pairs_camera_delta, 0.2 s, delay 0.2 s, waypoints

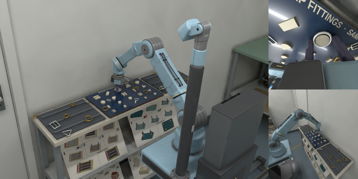R -108 5 1916, -9 85 51, 19 -49 85, 47. Base. Camera 1847, 3 -86 -51

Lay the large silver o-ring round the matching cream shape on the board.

position x=+0 y=+0 z=+0 grip=+5
